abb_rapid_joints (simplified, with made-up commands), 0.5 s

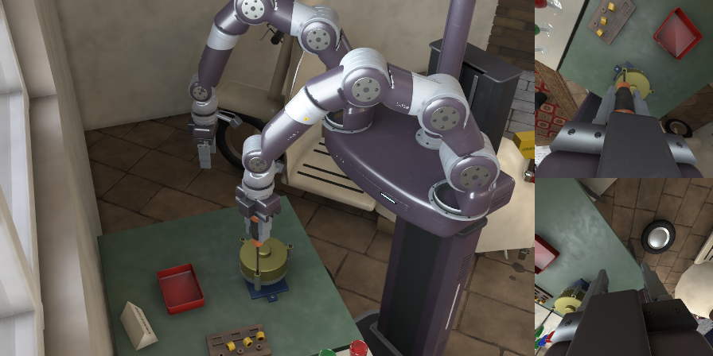R joints 41 31 23 103 0 23 0, 341 -431 202, 0 0 -100, -66 -75 0, 60. L joints -36 31 26 83 0 39 47, 415 -70 245, 1 -1 -100, 20 -98 1, 30. Torso joints 839. Base. Camera 979 790 1246, -44 -64 -63, -83 56 0
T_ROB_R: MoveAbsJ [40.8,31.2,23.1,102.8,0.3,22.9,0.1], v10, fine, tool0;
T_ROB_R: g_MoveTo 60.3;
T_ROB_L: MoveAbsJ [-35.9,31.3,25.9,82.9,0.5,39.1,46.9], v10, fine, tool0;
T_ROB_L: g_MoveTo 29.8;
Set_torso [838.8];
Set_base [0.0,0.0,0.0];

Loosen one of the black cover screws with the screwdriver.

T_ROB_L: MoveAbsJ [-36.2,31.8,25.8,82.6,0.3,39.6,114.4], v10, fine, tool0;
T_ROB_L: g_MoveTo 20.4;
Set_base [-0.2,0.0,0.0];
